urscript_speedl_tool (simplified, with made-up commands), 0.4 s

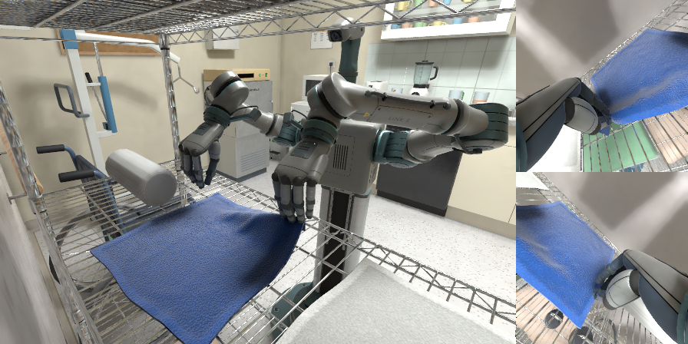R -125 252 565, -3 100 -3, -61 -4 -79, 5, tips 15 37 122, 21 61 122, 4 54 123, -13 54 120, -28 57 107. L 53 251 424, -3 100 -4, 62 5 79, 0, tips 15 -39 123, 21 -53 121, 4 -52 124, -12 -48 120, -28 -50 106. Camera 1284, 0 38 93, 100 1 0

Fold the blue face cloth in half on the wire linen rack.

right: speedl(in_tool([0.008, -0.047, 0.022, 0.00, 0.00, 0.04]), a=5)
right: rq_move(147)
right: set_thumb([0.000, -0.018, 0.000])
right: set_index([0.000, 0.018, 0.000])
right: set_middle([0.000, 0.022, 0.001])
right: set_ring([0.000, 0.021, -0.001])
right: set_little([-0.001, 0.021, -0.002])
left: speedl(in_tool([0.000, 0.000, 0.000, 0.00, 0.00, 0.00]), a=5)
left: rq_move(255)
left: set_thumb([0.000, 0.000, 0.000])
left: set_index([0.000, 0.000, 0.000])
left: set_middle([0.000, 0.000, 0.000])
left: set_ring([0.000, 0.000, 0.000])
left: set_little([0.000, 0.000, 0.000])
